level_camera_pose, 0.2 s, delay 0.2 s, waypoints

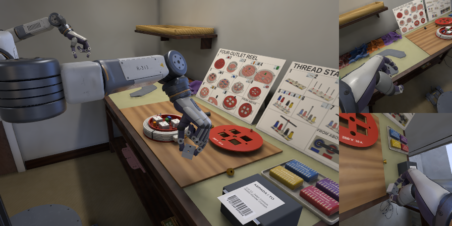R 55 325 518, -23 95 -22, 94 16 -30, 12, tips 15 27 124, 15 65 125, 7 44 64, -10 40 57, -21 40 52. L -481 195 1263, 10 93 -36, -95 -2 -32, 27, tips 15 -14 124, 21 -77 125, 6 -34 76, -9 -32 67, -20 -34 61. Base. Camera 1225, 0 39 92, 100 0 0
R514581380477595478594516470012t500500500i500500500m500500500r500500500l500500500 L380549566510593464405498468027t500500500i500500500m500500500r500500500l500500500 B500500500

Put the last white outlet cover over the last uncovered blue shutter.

R507581415494594467600508504000t502519494i503480493m500500499r499503498l500500499 L380549566510593464405498468028t499500500r500501501l501500501 B499500500
